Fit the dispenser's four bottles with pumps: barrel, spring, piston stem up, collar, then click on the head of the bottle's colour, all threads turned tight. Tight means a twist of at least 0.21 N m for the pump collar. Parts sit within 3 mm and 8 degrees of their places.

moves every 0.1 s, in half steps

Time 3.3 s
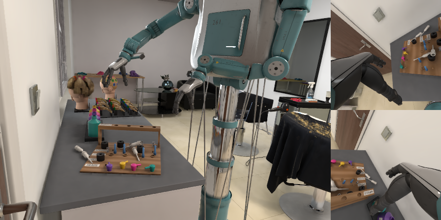C514 R440536524500600500430500428096t515488623i521606624m504606625e482458603 L523553479500600500570500572096t515512623i521394624m504394625e610504471

hold
R500498500 L500498500
Re496500503 Le500510500
R500500500e495504504 L500500500e500518500
R500502500e496504503 L500502500e498518499
hold
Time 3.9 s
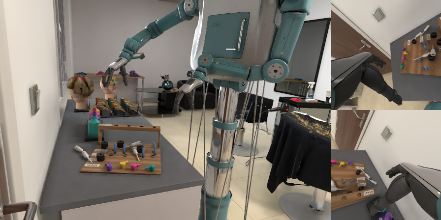C514 R440536524500600500430500428096t515488623i521606624m504606625e481458604 L524553479500600500570500572096t515512623i521394624m504394625e610507471

hold
hold
hold
L506490489
L511478474500502500500
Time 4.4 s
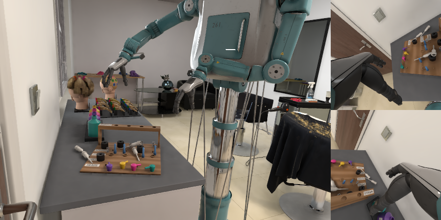C514 R440536524500600500430500428096t515488623i521606624m504606625e481458604 L524551477500600500570500572096t515512623i521394624m504394625e610507471

L522462455500504500500
L530446439500504500500
L537436427500504500500
L539434423500506500500
L539432423500506500500e530488436
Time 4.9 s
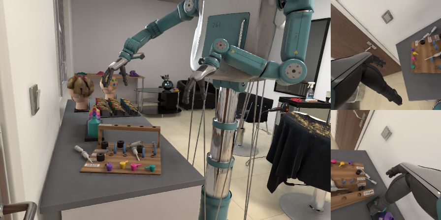C514 R440536524500600500430500428096t515488623i521606624m504606625e481458604 L532537462499600500573500569096t515512623i521394624m504394625e619507459

L539430423498506499500
L538430421499506497500
L538432421501504498500
L539432423500504500500
L539432423500506500500
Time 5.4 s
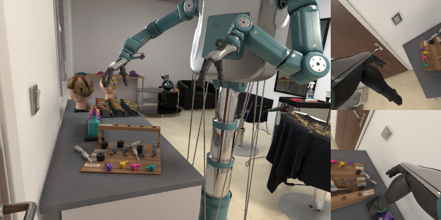C514 R440536524500600500430500428096t515488623i521606624m504606625e481458604 L542519441500600500576500565096t515512623i521394624m504394625e626502443

L537432422500506500500
L538430421498504499500
L538430421498504499500e523458440
L539432423501506498500
L539432423501506498500
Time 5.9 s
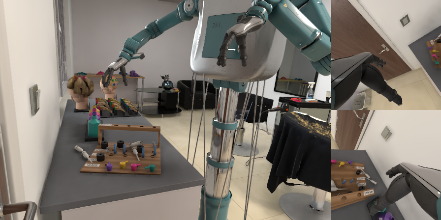C514 R440536524500600500430500428096t515488623i521606624m504606625e481458604 L553498417500600500580500560096t515512623i521394624m504394625e632492427

L539432423500506500500
L537430422500506500500
L537430422500506500500e529444454
L540432422500504500500e536434454
L540432422500504500500e530438461
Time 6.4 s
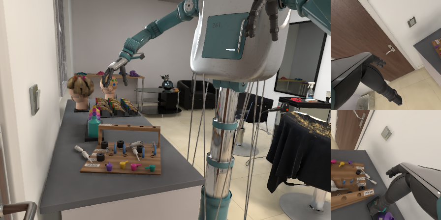C514 R440536524500600500430500428096t515488623i521606624m504606625e481458604 L562481398500600500583500556096t515512623i521394624m504394625e639477415

L539430423500504500500
L536430424500506500500e518442471
L535436426500506500500e523436474
L533442434500504500500e516446479
L526456451
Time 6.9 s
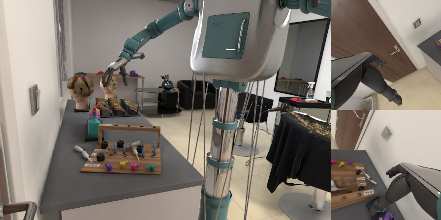C514 R440536524500600500430500428096t515488623i521606624m504606625e481458604 L572463379500600501585500552096t515512623i521394624m504394625e644462407

L517472468498502499500
L506488485
hold
L500500500
hold
hold
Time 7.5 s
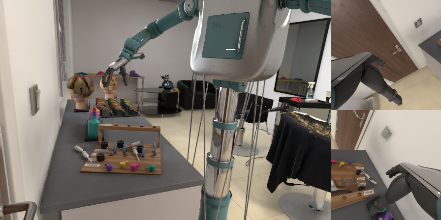C514 R440536524500600500430500428096t515488623i521606624m504606625e481458604 L574460374500600500586500551096t515512623i521394624m504394625e644459406

R496502498500502500500
R490510493500504500500
R482518483498506499500e497528480
R476526469498510499500e493536467
R473530454498510499500e492546452
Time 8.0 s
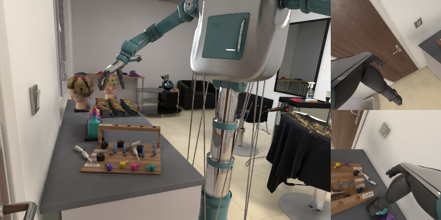C514 R436540519501600499426500433096t515488623i521606624m504606625e481464600 L574460374500600500586500551096t515512623i521394624m504394625e644459406

R473528440500508500500e490548442
R477524433500506500500e488542434
R481516431e486530433
R484508437501502503500e486522441
R488504450e489514453
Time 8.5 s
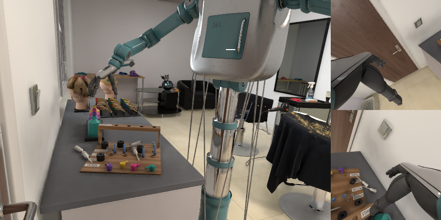C514 R430545503500600500424500435096t515488623i521606624m504606625e477474583 L574460374500600500586500551096t515512623i521394624m504394625e644459406

R495502472502500501500
R498500490
hold
hold
hold
hold
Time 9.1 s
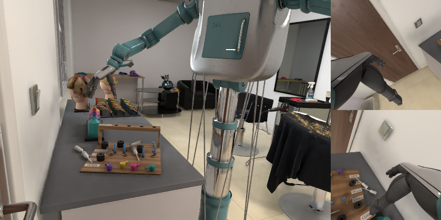C514 R430545500500600500424500435096t515488623i521606624m504606625e476475579 L574460374500600500586500551096t515512623i521394624m504394625e644459406

Re487480500
R500498500e476464498
Re473458495
R500500500e475460491
Re478462490
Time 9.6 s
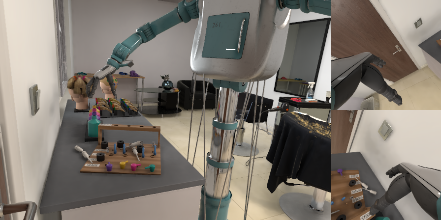C514 R430545500500600500424500435096t515488623i521606624m504606625e471467578 L574460374500600500586500551096t515512623i521394624m504394625e644459406

Re479466489
Re480466487
Re483466486
Re483466484
Re484468483
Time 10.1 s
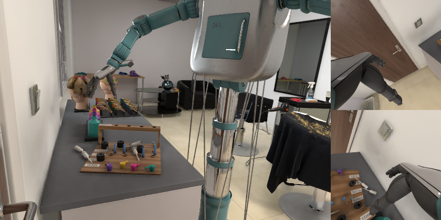C514 R429545500500600500424500435096t515488623i521606624m504606625e466457575 L574460374500600500586500551096t515512623i521394624m504394625e644459406

Re485468481
Re486466479
Re487466477
Re490470476
Re491470475
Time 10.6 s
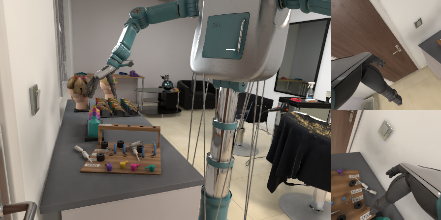C514 R429545500500600500424500435096t515488623i521606624m504606625e462449569 L574460374500600500586500551096t515512623i521394624m504394625e644459406

Re490470472
Re492470473
Re493472467
Re495468463
L500500500
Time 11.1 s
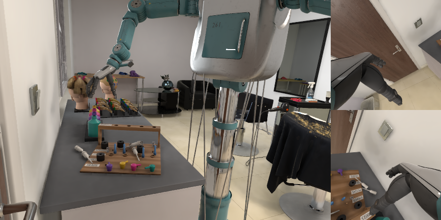C514 R430545500500600500424500435096t515488623i521606624m504606625e460441561 L574460374500600500586500551096t515512623i521394624m504394625e644459406

Re499488486
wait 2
R500500500
hold
L500502500
L500504500
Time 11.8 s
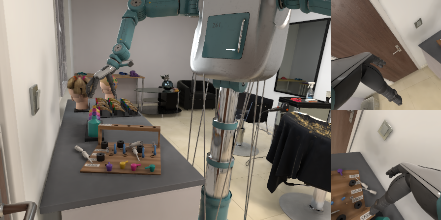C514 R429545500500600500424500435096t515488623i521606624m504606625e460440559 L574460374500600500586500551096t515512623i521394624m504394625e644459406

Re500502504 L500506500e503504499
L500510500e503508499
Re499502506 L500514500e503510499
Re499500506 L500516500e504512500
R500498500e499502506 L500520500e503516499
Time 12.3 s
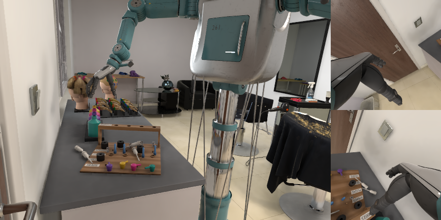C514 R430545500500600500424500435096t515488623i521606624m504606625e460441560 L574463374500600500586500551096t515512623i521394624m504394625e645461406

Re499502506 L500522500e503520499
Re500504509 L500524500e503522499
Re501508512 L500528500e503526499
Re500510516 L500530500e503528499
Re501514519 L500532500e503530499
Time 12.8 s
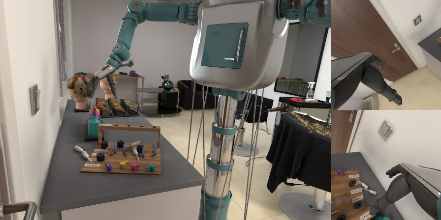C514 R430545500500600500424500435096t515488623i521606624m504606625e459443563 L574469374500600500586500551096t515512623i521394624m504394625e645468406

Re501516519 L500534500e503532499
Re503516520 L500538500e503536499
Re502518522 L500538500e503536499
Re504520522 L500540500e503538499
Re504522522 L500542500e503540499
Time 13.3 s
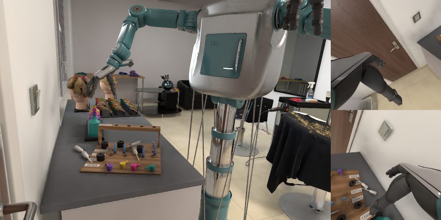C514 R429545500500600500424500435096t515488623i521606624m504606625e460448568 L574480374500600500586500551096t515512623i521394624m504394625e646477406

Re504524522 L500544500e503542499
Re506526523 L500544500e503542499
Re506528523 L500546500e503542499
Re506528523 L500546500e503542499
R500498500e505528521 L500546500e504542500
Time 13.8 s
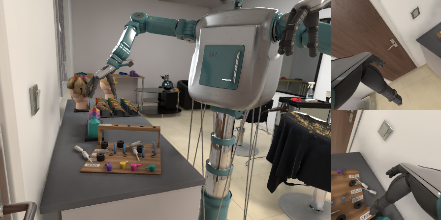C514 R429545500500600500424500435096t515488623i521606624m504606625e461455575 L574491374500600500586500551096t515512623i521394624m504394625e647489406

Re505530521 L500548500e504542500
Re506530519 L500548500e504542500
Re506532519 L500546500e504542500
Re505532516 L500546500e504540500
Re506530514 L500542500e503538499
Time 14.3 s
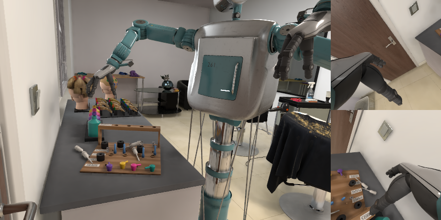C514 R430545500500600500424500435096t515488623i521606624m504606625e463464580 L574505374500600500586500551096t515512623i521394624m504394625e648500406

Re504530514 L500540500e502538496
Re506534514 L500540500e502540496
Re506536514 L500542500e502542496
Re504538514 L500542500e502540496
R500502500e504538514 L500540500e502538496
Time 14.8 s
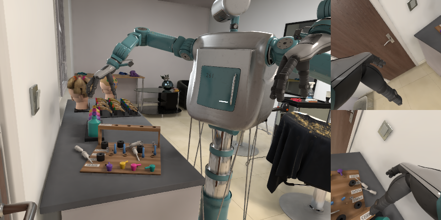C514 R430545500500600500424500435096t515488623i521606624m504606625e464473584 L574515374500600500586500551096t515512623i521394624m504394625e649511405

Re503538511 L500538500e500538496
Re503536511 L500536500e500536496
Re502534508 L500534500e502532496
Re501530507 L500530500e504528497
Re502526505 L500528500e503524499
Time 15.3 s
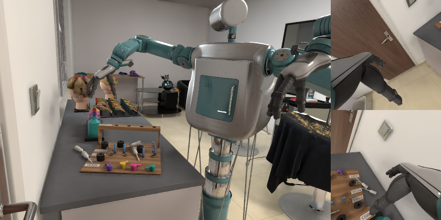C514 R430545500500600500424500435096t515488623i521606624m504606625e465482586 L574526374500600500586500551096t515512623i521394624m504394625e649520404

Re501522503 L500526500e503522499
Re501522503 L500524500e503520499
Re501520503 L500522500e503518499
R500502500e501516503 L500518500e504514500
Re499514502 L500516500e504510500
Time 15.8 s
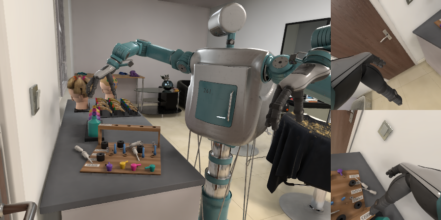C514 R429545500500600500424500435096t515488623i521606624m504606625e465488587 L574532374500600500586500551096t515512623i521394624m504394625e650525404

L500512500e504508500
L500508500
L500504500
hold
hold
hold
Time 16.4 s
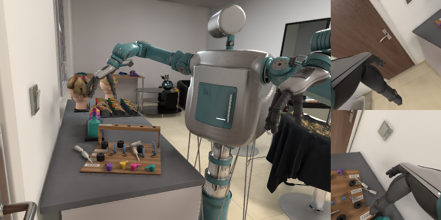C514 R430545500500600500424500435096t515488623i521606624m504606625e465490587 L574533374500600500586500551096t515512623i521394624m504394625e651526404

Ri499500500m500490500
Ri497500500m500466493
Ri495500500m501445471
Ri495500500m502452457
Rm502474462
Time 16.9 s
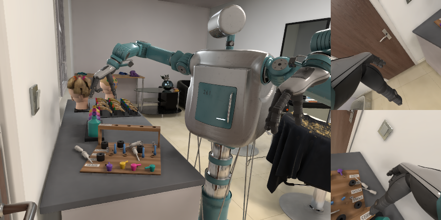C514 R429545500500600500424500435073t515488623i516605624m505547590e465490587 L574533374500600500586500551096t515512623i521394624m504394625e651526404

hold
Rm500498493
Rm500500495
Rm500500496
R498504499t500504501i500491502
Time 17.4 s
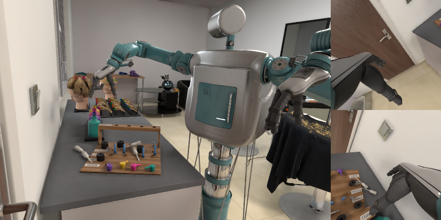C514 R429545500500600500424500435072t515488623i515605624m506544575e465490587 L574533374500600500586500551096t515512623i521394624m504394625e651526404

R493518496497500496500t500509502i500485502e496512498
R485538490493502492500t500511501i500484501e492522494
R475564484490504485500t500513500i500489500e485534485
R466584479487504482500t500510500i500489500e481538476
R462598477486504479500t500511500i500489500e479540468
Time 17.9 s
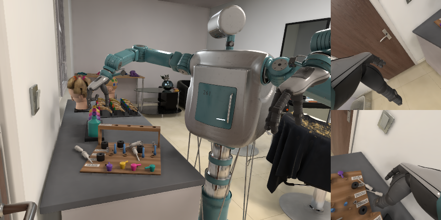C514 R424561496512599492422505437044t515505625i515583626m506544575e462496584 L574533374500600500586500551096t515512623i521394624m504394625e651526404

R461604475485504478500t500512500i500489500e478546461 Le500502500
R460606474483504477500t500510500i500489500e481550456
R459606476482506479500t500510500i500495500
R459606476482506479500t500509500i500495500
R460604476484506480500t500500499i500496499
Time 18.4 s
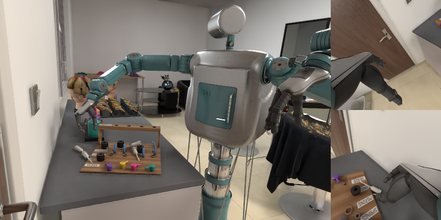C514 R414588489532592477422512439023t515520625i515571626m506543574e456509570 L574533374500600500586500551096t515512623i521394624m504394625e651526404

R466600479485504481500t501510498i502485497m500500498
R476590485488504484500t500502500i500499500m500500499
R489568494491504491500t500503501m500500501
R496542498495502497500t499500501m500500501
R500520500i499503500
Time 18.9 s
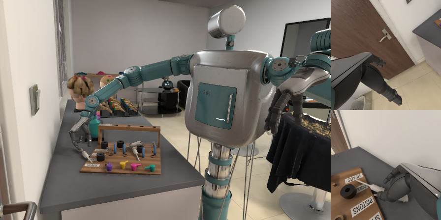C514 R410606486540586469421515440018t515523625i516569625m506543574e457528558 L574533374500600500586500551096t515512623i521394624m504394625e651526404

hold
hold
hold
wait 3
R498510499
R496520500499500497500
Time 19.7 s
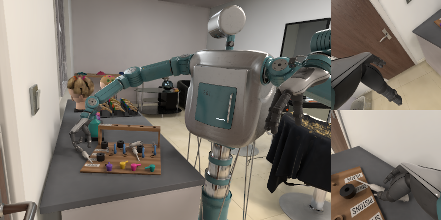C514 R410607486540586469421515440018t515524625i515570625m506543574e458529558 L574533374500600500586500551096t515512623i521394624m504394625e651526404

R498528499
R498530499499498497500t500504500i500498500
R498528499t500506500i500496500
R500522500t500506500i500496500
Rt500505500i500496500
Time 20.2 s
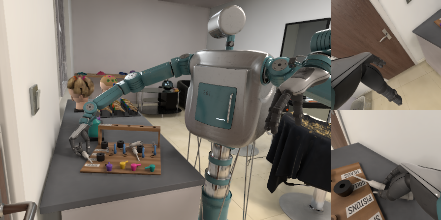C514 R410614486542585468422516439012t515529625i515567625m506543574e460536552 L574534374500600500586500551096t515512623i521394624m504394625e651526404

Rt500505500i500496500
Rt500505500i500496500
R502504501t500501500i499500500
Rt500506498i500495499m500500499
Rt500511496i501490497m500500497
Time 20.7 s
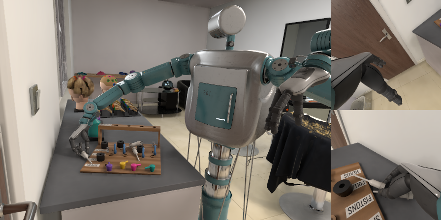C514 R410614486542585468422515439007t516532625i515565625m506543574e460536552 L574534374500600500586500551096t515512623i521394624m504394625e651526404

Rt501515495i502486496
Rt500513496m500500497
Ri502486496m500500497
Rm500500497
R501502503t501513496m500500497
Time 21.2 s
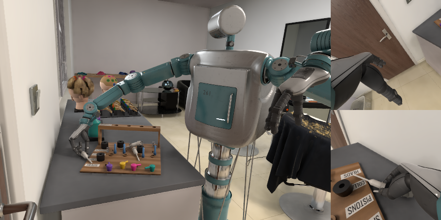C514 R410614486542585468422515439005t515534624i515563625m506544569e460536552 L574534374500600500586500551096t515512623i521394624m504394625e651526404

R501488503502500501500
R499470506504500505500m500500497
R498448517514500512500t501509497i502490497m500500497e479430543
R500438530524502519500t500505498i501494498m500500497e477402547
R502436538526502523500t500507498i501492498m500501498e483394541
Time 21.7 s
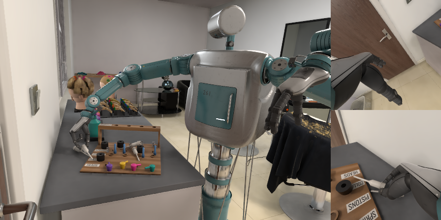C514 R409606489536590475421515441006t515533624i515563625m506544565e456522560 L574533374500600500586500551096t515512623i521394624m504394625e651526404

R503438540528502524500t500509498i501491498m500501498e494408537
R504440543529502522500t501511497i502490497e499432536
R501440541531502523500t501512496i502488496e506454540
R499440540530502525500t501513496i502486496e508478540
R498438538529502527500t501514496i502486496e508486536
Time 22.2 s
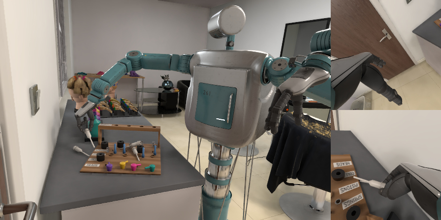C514 R409590501515599499417512446006t515533624i516563625m507545563e457506571 L574534374500600500586500551096t515512623i521394624m504394625e651526404

R497440539530502525500
R499440540530502525500
R500442543530502525500
R500446543532502524500
R499448545532502524500e506496514
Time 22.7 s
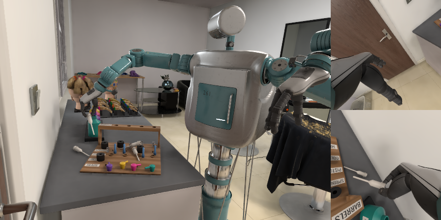C514 R408573514489595529413506450006t515534624i516563625m507545563e459502578 L574533374500600500586500551096t515512623i521394624m504394625e651527403

R499448545531502523500 Le504496502
R500450547532502521500
R500450547532502521500
R499454549533502522500
R499454549533502522500
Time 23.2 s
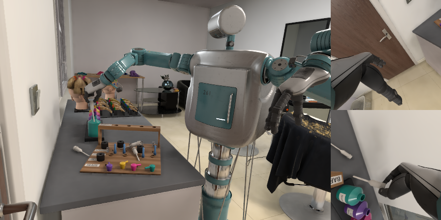C514 R407558528472579555412501453006t515534624i516563625m507545563e461500582 L574534374500600500586500551096t515512623i521394624m504394625e651526404

R499454549531502523500
R499458549531502523500
R499480540530502521500t501511497i501488496
R498504529527502517500t501506498i501492497e497516494 Le498500499
R500524513520502513500t501505499i501494498
